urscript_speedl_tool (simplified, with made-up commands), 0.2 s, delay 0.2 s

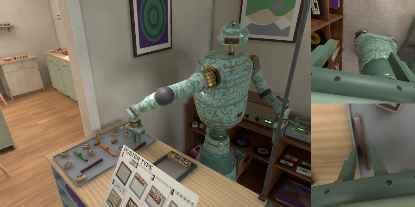R -148 790 1136, 1 100 0, -78 1 62, 30. L 792 872 1251, 0 100 0, -76 0 -65, 110. Base. Camera 1711, -2 42 91, 100 4 0

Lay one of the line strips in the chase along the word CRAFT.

right: speedl(in_tool([0.007, 0.012, 0.106, 0.01, 0.04, 0.10]), a=5)
right: rq_move(186)
left: speedl(in_tool([0.000, 0.000, 0.000, 0.00, 0.00, 0.00]), a=5)
left: rq_move(0)
set_base([0.000, 0.000, 0.00])
